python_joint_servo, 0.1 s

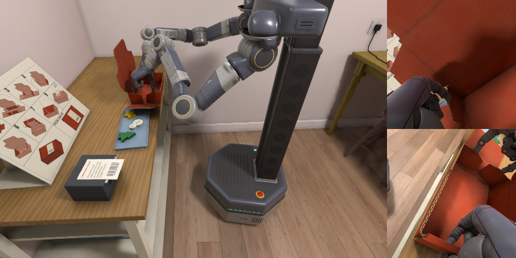R joints 20 71 -65 56 79 -88 -63, 572 -108 790, 2 -25 -97, -4 97 -25, 2, tips 15 33 124, 17 54 122, 7 47 62, -10 44 56, -22 42 51. L joints 20 55 -58 96 18 -100 55, 549 97 839, 2 0 -100, -98 -20 -1, 49, tips 14 -3 124, 15 -90 125, 7 -44 74, -10 -40 66, -22 -39 60. Torso joints 449. Base. Camera 177 931 1310, 13 -77 -63, -99 -15 -2
right.servo_j([0.352, 1.238, -1.127, 0.977, 1.385, -1.535, -1.091])
right.gripper.move(0.002)
right.move_thumb(0.015, 0.033, 0.124)
right.move_index(0.017, 0.054, 0.122)
right.move_middle(0.007, 0.047, 0.062)
right.move_ring(-0.010, 0.044, 0.056)
right.move_little(-0.022, 0.042, 0.051)
left.servo_j([0.354, 0.961, -1.019, 1.670, 0.316, -1.741, 0.962])
left.gripper.move(0.049)
left.move_thumb(0.014, -0.003, 0.124)
left.move_index(0.015, -0.090, 0.125)
left.move_middle(0.007, -0.044, 0.074)
left.move_ring(-0.010, -0.040, 0.066)
left.move_little(-0.022, -0.039, 0.060)
torso.move(0.449)
base.move(0.000, 0.000, 0.000)

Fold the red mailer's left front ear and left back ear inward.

right.servo_j([0.357, 1.226, -1.125, 0.957, 1.389, -1.530, -1.110])
right.gripper.move(0.000)
right.move_thumb(0.017, 0.050, 0.118)
right.move_index(0.017, 0.052, 0.121)
right.move_middle(0.007, 0.045, 0.063)
right.move_little(-0.022, 0.042, 0.052)
left.servo_j([0.353, 0.943, -1.041, 1.674, 0.275, -1.737, 0.993])
left.move_thumb(0.017, -0.004, 0.124)
left.move_index(0.016, -0.090, 0.125)
left.move_ring(-0.010, -0.040, 0.065)
left.move_little(-0.021, -0.038, 0.059)
torso.move(0.448)
